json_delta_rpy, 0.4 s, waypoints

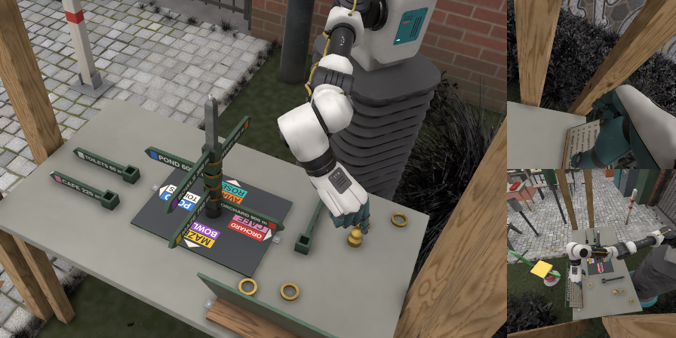R 569 -513 418, -6 14 -99, 93 37 0, 55, tips 15 -1 124, 15 95 127, 7 43 74, -10 40 66, -21 39 59. Base. Camera 1025 -953 1187, -61 31 -73, 41 91 4

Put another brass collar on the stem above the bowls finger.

{"arm": {"position": {"x": -21.4, "y": -23.3, "z": -80.0}, "rotation": {"roll": 5.5, "pitch": 1.8, "yaw": -11.9}, "grip": 0.42, "thumb": {"thumb_x": 0.0, "thumb_y": 9.7, "thumb_z": -8.6}, "index": {"index_x": 0.1, "index_y": -10.1, "index_z": -9.3}, "middle": {"middle_x": 0.0, "middle_y": 0.0, "middle_z": -0.1}, "ring": {"ring_x": -0.1, "ring_y": 0.7, "ring_z": -0.2}, "little": {"little_x": 0.3, "little_y": 0.1, "little_z": -0.9}}, "base": {"forward": 0.3, "left": 0.1, "turn_left": 0.0}}
